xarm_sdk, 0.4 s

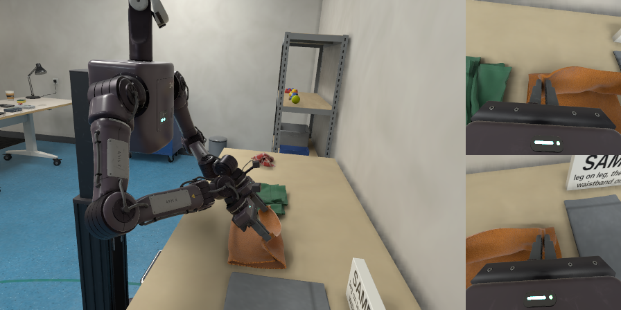R 498 -113 890, 72 -1 -70, -1 -100 0, 4. L 482 81 891, 71 0 -70, 0 -100 0, 7. Base. Camera 477 -1002 1417, -11 95 -29, 99 13 6
right.set_servo_cartesian([497.8, -113.0, 890.0, 179.9, -45.9, -0.4])
right.set_gripper_position(34)
left.set_servo_cartesian([481.5, 80.8, 891.0, 179.9, -45.6, -0.1])
left.set_gripper_position(56)
base.move(0.0, 0.0, 0.0)

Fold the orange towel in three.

right.set_servo_cartesian([465.0, -117.8, 868.3, 179.6, -49.7, 0.0])
right.set_gripper_position(25)
left.set_servo_cartesian([447.7, 77.9, 869.5, 180.6, -49.3, -0.7])
left.set_gripper_position(55)
base.move(-0.1, 0.0, 0.0)
